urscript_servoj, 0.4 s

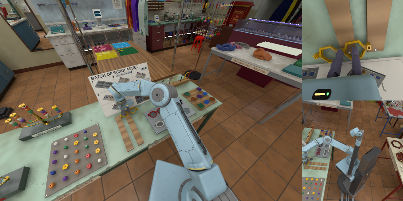R joints -36 59 41 68 -59 90 3, 399 504 23, -13 -14 -98, -73 68 0, 24. Torso joints 451. Base. Head 15 46. Camera 17 205 613, 67 18 -72, 26 -97 0
servoj([-0.6304, 1.0384, 0.7189, 1.1889, -1.0282, 1.5640, 0.0485])
rq_move(171)
set_torso([0.451])
set_base([0.000, 0.000, 0.0000])
set_head([0.2585, 0.8019])

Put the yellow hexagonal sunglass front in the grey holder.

servoj([-0.6281, 1.0415, 0.7169, 1.1872, -1.0280, 1.5657, 0.0445])
rq_move(138)
set_base([0.000, 0.000, -0.0006])
set_head([0.2556, 0.8021])
